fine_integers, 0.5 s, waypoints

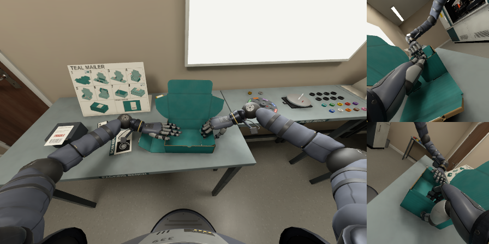R 486 -136 898, -8 30 -95, -3 95 30, 38, tips 16 24 124, 21 77 125, 4 78 125, -13 76 122, -27 71 110. L 490 98 858, -9 -49 -87, 2 87 -49, 27, tips 51 -105 74, 27 -144 97, 4 -150 106, -18 -144 98, -40 -122 85. Base. Head 0 48. Camera 124 2 1411, 67 0 -74, 0 -100 0
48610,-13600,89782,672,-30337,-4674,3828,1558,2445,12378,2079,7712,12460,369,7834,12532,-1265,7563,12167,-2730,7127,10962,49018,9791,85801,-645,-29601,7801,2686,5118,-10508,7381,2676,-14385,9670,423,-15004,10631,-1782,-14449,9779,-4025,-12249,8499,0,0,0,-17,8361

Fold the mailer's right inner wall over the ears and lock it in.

48555,-14041,88257,718,-29587,-5054,2393,1569,2433,12348,2075,7040,12464,411,7292,12525,-1277,7659,12152,-2723,7237,10854,49262,9688,85485,-640,-29593,7728,2816,5141,-10392,7596,2682,-14382,9675,423,-15324,10215,-1789,-14432,9766,-3980,-12101,8710,-3,0,-2,-14,8353
